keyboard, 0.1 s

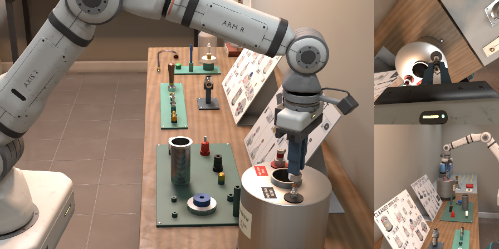R 210 492 926, 1 100 0, -55 0 -84, 14. Camera 1556, 0 40 91, 100 -1 0

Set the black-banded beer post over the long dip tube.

> f4 w1 x5
